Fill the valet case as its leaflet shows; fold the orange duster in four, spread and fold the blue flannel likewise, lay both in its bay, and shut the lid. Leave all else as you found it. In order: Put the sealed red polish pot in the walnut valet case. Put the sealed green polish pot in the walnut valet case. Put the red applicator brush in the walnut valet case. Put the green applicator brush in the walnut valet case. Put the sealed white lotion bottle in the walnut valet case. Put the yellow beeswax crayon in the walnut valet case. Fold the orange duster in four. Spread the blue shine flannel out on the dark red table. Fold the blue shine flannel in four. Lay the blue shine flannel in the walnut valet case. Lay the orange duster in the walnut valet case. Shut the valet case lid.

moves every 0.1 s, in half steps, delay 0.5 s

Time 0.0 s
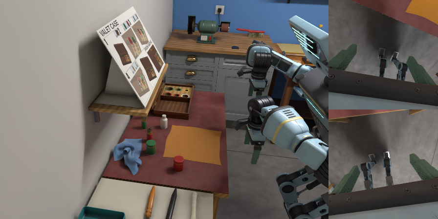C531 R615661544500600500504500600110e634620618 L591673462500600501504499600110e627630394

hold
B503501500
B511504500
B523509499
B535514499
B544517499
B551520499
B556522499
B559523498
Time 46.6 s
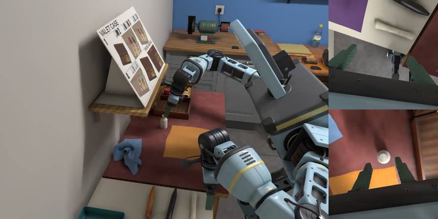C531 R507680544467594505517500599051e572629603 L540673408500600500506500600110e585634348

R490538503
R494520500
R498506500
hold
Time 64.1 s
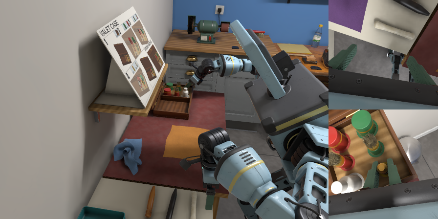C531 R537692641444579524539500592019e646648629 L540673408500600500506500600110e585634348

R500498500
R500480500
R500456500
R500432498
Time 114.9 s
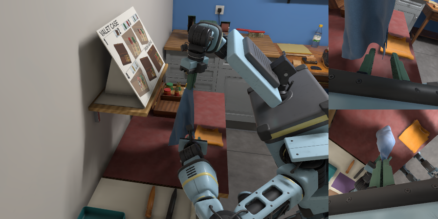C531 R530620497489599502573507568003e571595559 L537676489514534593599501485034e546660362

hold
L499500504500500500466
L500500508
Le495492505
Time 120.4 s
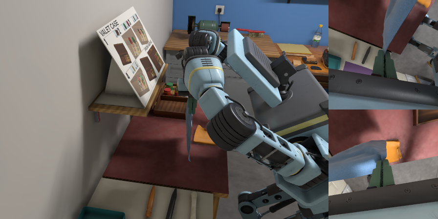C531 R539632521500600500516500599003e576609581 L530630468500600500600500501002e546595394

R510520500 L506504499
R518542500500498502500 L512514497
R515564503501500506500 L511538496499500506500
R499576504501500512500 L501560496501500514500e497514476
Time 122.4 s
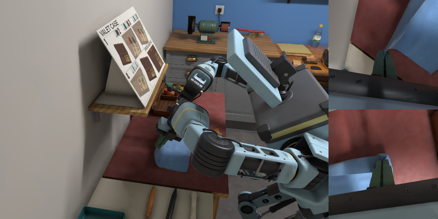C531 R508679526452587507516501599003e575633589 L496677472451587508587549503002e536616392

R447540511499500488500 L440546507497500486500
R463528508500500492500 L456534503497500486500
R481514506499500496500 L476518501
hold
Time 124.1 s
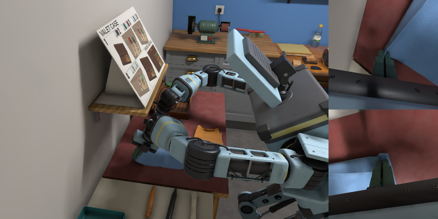C531 R488692529453588506515501599003e568641582 L474690476445583508583555504002e532628401

R569500489499500488500 L591498487497500488500e508480482
R567510488499500484500 L589514487498500492500e506486490
R563520488497500478500 L585528488499500494500e502496491
R559534489498500472500 L578544489
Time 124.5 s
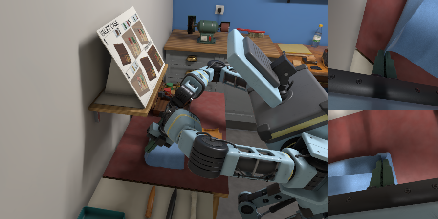C531 R500686527448585507515501599003e572638587 L489682474445583508584555503002e534622396

R549540491497500468500 L566556492499500496500
R536542494498500470500 L546558496501500496500
R520536498497500476500 L526550498501500496500
R510522498499500486500 L514532497
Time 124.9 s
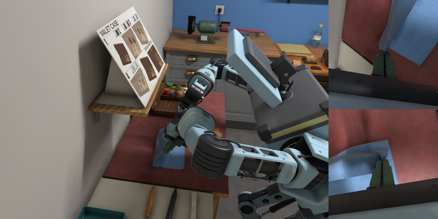C531 R515687525456589506515501599003e575636590 L508683471451587507587549503002e536618392

hold
L500500500
hold
R500500500500500500538 L500500500500500500532
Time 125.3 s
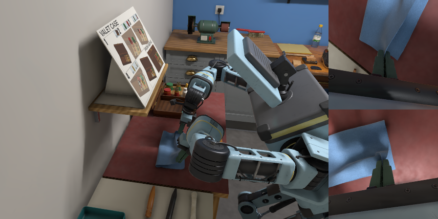C531 R524695524476597505516499599003e574639589 L520694470453588507588547503002e535622393

L500500500
hold
hold
hold
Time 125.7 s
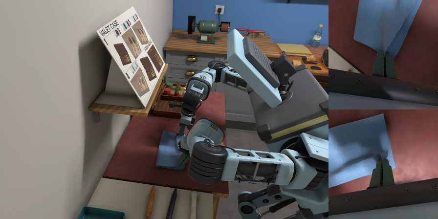C531 R525697523480598504516499599003e574640589 L521697469454588507589546503002e534625393

hold
R502498500 L502496500
R513486503 L513482495
R523468503 L526460488e510468488
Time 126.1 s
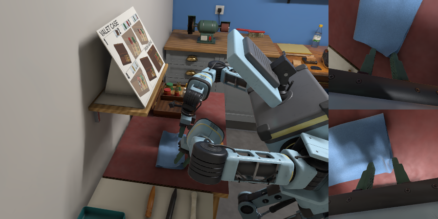C531 R525697523480598504516499599041e574640589 L521697469454588507589546503034e534625393

R523448495500500498500 L528434478502492498500e518452478
R514438479499500496500 L522414469503482493500
R495456446501498494500 L513410456506468489500
R476480419500496490500e442480429 L505416446509454484500
R468498407499496488500 L500434434510446481500
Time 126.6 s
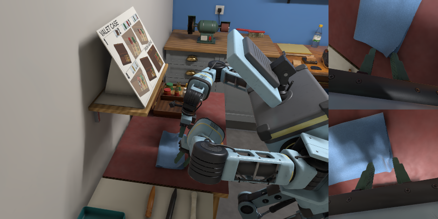C531 R527695524480598504516499599041e575638590 L523694469454588507589546503034e535621392

R466500407500498490500 L501452428508446482500
R468502409500498490500 L503472418509446484500
R468500409500498490500 L503488407511446483500e538508420
R468502409500496490500 L501498402510446481500
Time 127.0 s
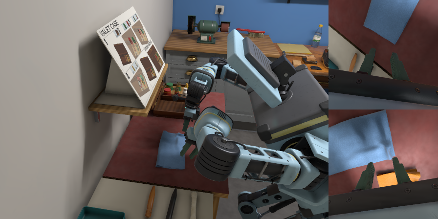C531 R528685516484599504514498599041e568633581 L528676461458591502589541520034e540612383

R468504409500496490500 L501500402510446481500
R469514415500498492500 L501502402509448484500
R473526424501498494500 L504502403509448484500
R480534443 L504500403508448482500e558530428
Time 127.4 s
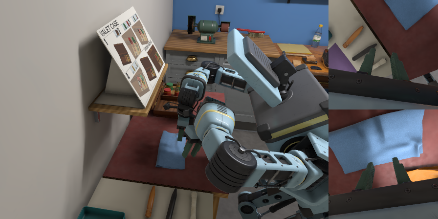C531 R521685496492600504513497599041e557633561 L528667445471596495577526557034e547611367

R487536466 L503500407509450484500e558528438
R493524487 L502500426507458486500e549524453
L501500447506468489500
R500500500 L500500471
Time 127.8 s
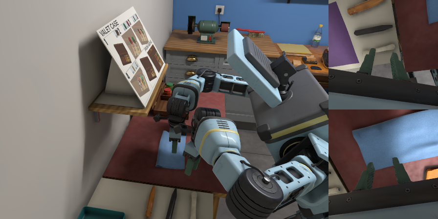C531 R515686479499600504510496599041e552635545 L528667426484599495555513582034e555616354

L500500490500494498500
hold
hold
R500514502
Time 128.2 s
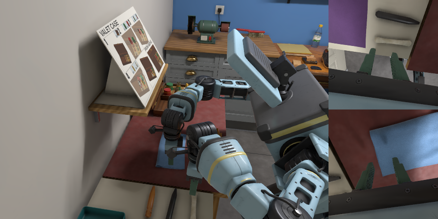C531 R512693470501600504510496599041e551639535 L529667405499600499520501598034e569624339

R500528502
R500534502
R500530500
R500528500
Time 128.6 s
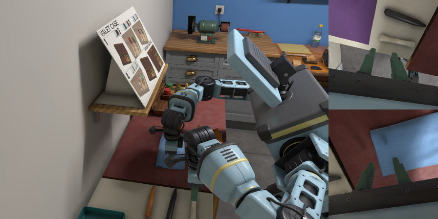C531 R512693470500600504510496599041e550638535 L529667403501600500515500599034e570624338

R500524500
R500514500
hold
hold
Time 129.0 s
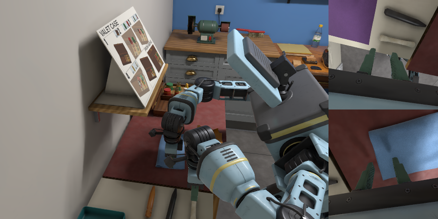C531 R512698470500600504510496599041e550642535 L529667403501600499515500599034e569624338

R500506500500500498460
hold
R500506502
hold
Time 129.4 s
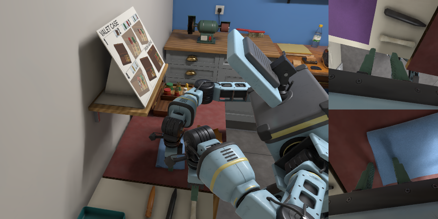C531 R512702470500600504510496599040e550643535 L529667403500600499515500599034e569624338

hold
hold
hold
hold
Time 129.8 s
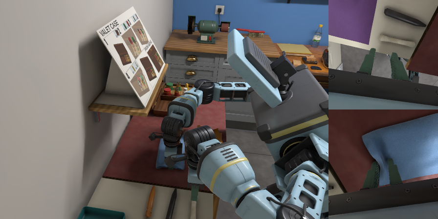C531 R512702470501600504510496599008e550643535 L529667403500600499515500599034e569624338

hold
R500506502
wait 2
R502488508491500504500
R503468514479500509500
R503450522470500511500e515484587
R502444530466498513500
R503446542465496516500
R505454552466496515500
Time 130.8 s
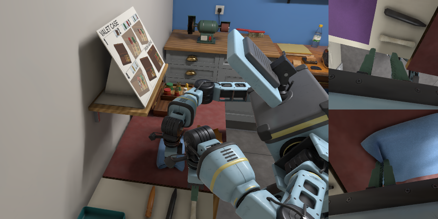C531 R512701471499600501510499600005e551643538 L529667403501600500515500599034e569624338

R505460562466496513500
R505468571464496512500
R506480576462494506500
R507488578463494500500
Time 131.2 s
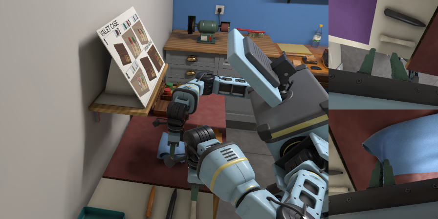C531 R513689477489597478507523597005e555641558 L529667403501600500515500599034e569624338

R506498574462496494500
R505506571463496492500
R506514566465496489500
R505522560463498488500
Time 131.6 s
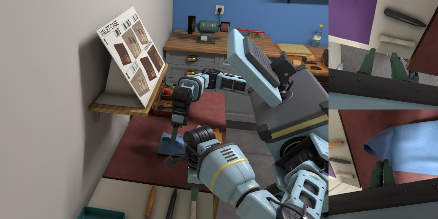C531 R514682492483586453501548588005e567647581 L529667403500600500515500599034e570624338

R505532554463498490500
R504542548465498491500
R504548536474498495500
R503548524483500497500e519528504
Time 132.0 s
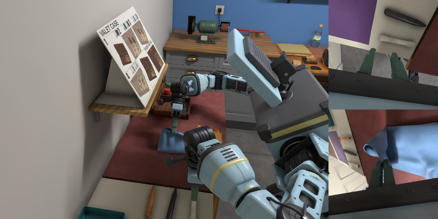C531 R515683508489571431502570571005e581657594 L529667403500600500515500599034e569624338

R501530512
hold
hold
hold
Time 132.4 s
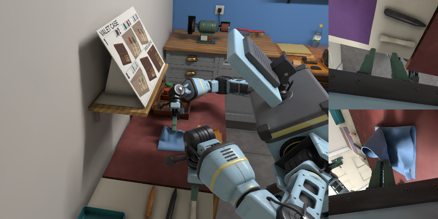C531 R516690518494554416506584554004e588665597 L529667403500600500515500599034e569624338

hold
R500500500500500500516
hold
hold
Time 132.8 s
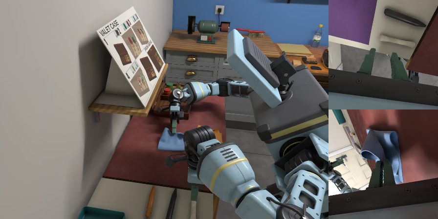C531 R516695520494550413506587549004e591668598 L529667403500600500515500599034e569624338

hold
R501498504
R503492522
R505482542
R506466548508500500500
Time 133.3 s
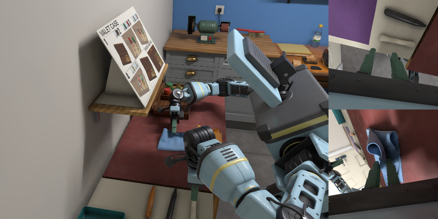C531 R516695520494550414506587550020e591668598 L529667403501600499515500599034e569624338

R506454540520500500500
R507470515536498498500
R509494492550498495500
R510506481556498496500
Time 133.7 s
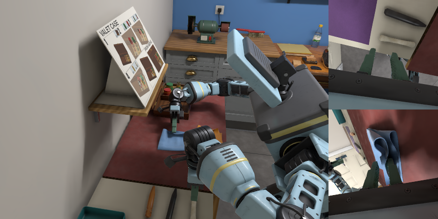C531 R516694522494550414507587550020e592668598 L529667403501600499515500599034e569624338

R510504481556498496500e455450479
R511502483556498496500
R509502484557498498500
R505504485557498498500
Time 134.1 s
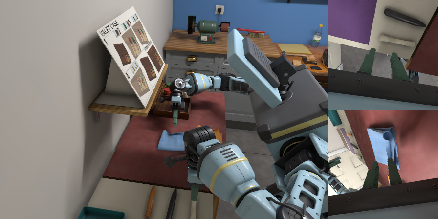C531 R518687530494562422507578562020e593661601 L529667403500600499515500599034e569624338

R497504486554498496500
R478510494540500497500
R464516502524500499500
R474514504
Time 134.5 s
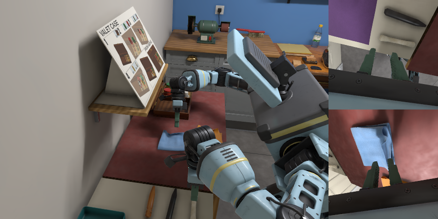C531 R520688526497589454507546589020e583651597 L529667403501600499515501599034e569624338

hold
hold
hold
R498500500500500500530
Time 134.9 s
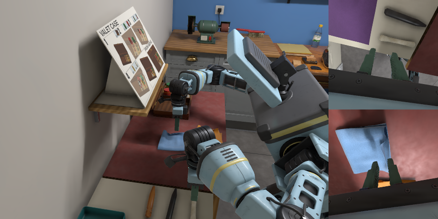C531 R519690523499600490507510599020e571644586 L529667403501600499515500599034e569624338

hold
hold
hold
R500502498
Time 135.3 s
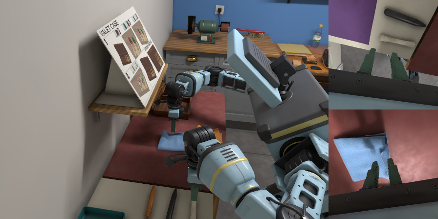C531 R516691524499600495507505600020e569644583 L529667403501600499515500599034e569624338

R499516496
R499532494
R499536494
R500534498
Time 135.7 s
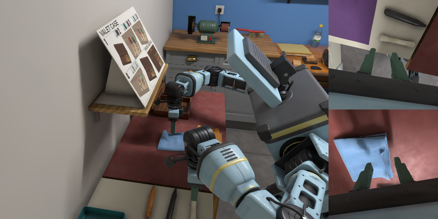C531 R515691524499600495507505600050e568644583 L529667403501600499515500599034e569624338

R500532500
R500530500
R500518500
hold
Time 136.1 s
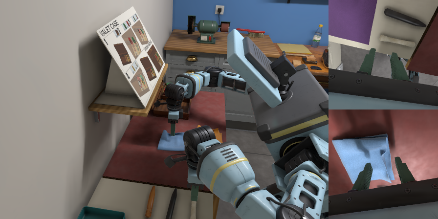C531 R515696523499600495507505600050e568646582 L529667403501600499515500599034e569624338

hold
hold
R499508496500500498494
R498508492
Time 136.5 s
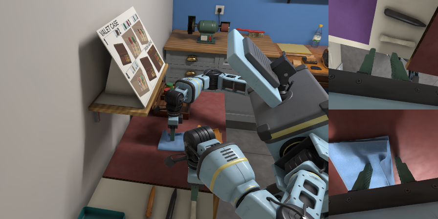C531 R515701523499600495507505600050e568649582 L529667403500600499515500599034e569624338

R498508492500500500494
R500508492
R501508494498500500494
R500508492
R499508496498500498494
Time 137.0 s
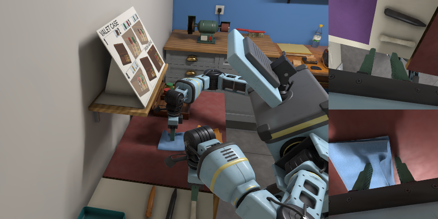C531 R515701522500600494507506600045e568649582 L529667403500600499515500599034e569624338

R499508494
R501508496498500500494e500496500
R501508494498500500500
R501510496498500498494
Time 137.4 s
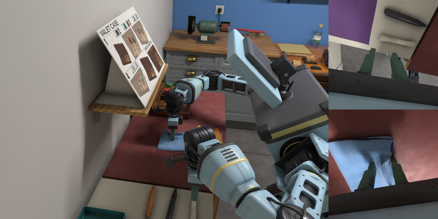C531 R515701520499600493507507599033e568649581 L529667403500600499515500599034e569624338

R501510494496500499500
R501510494496500499494
R501510494
R499510496500500500495
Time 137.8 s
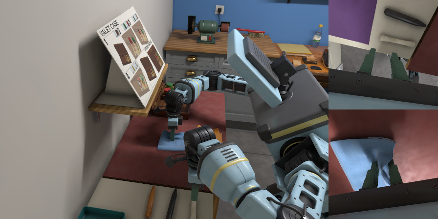C531 R515701519499600491507509599021e568649581 L529667403500600500515500599034e569624338

R500510498500500500500
hold
hold
R502496498500500498494
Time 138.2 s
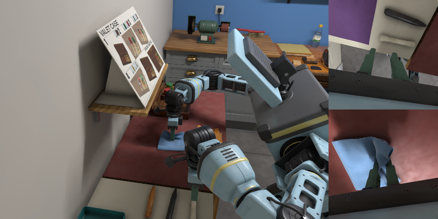C531 R514701518499599488507512599013e568649581 L529667403500600499515500599034e569624338

R501480494
R498458492500500500495
R498444492500500500495
R501450494
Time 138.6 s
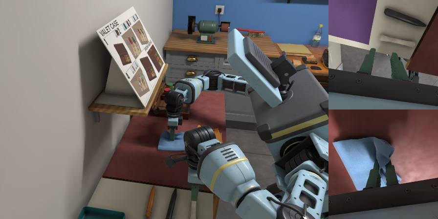C531 R514701518499599488507512599012e568649581 L529667403500600499515500599034e569624338

R499464494
R500482498
hold
hold
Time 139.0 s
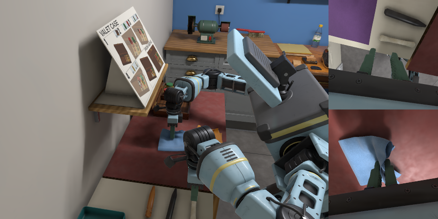C531 R514694516499599488507512599009e567646580 L529667403501600499515500599034e569624338

hold
hold
hold
R510480506502502508500
